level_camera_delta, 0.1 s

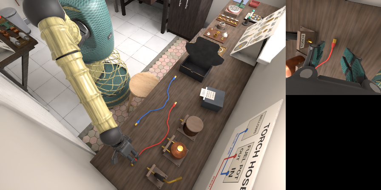R -75 811 126, 26 95 -19, -76 33 56, 59. Base. Camera 889, -1 86 51, 100 2 0

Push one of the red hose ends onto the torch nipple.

R508525493500500499484 B500500500
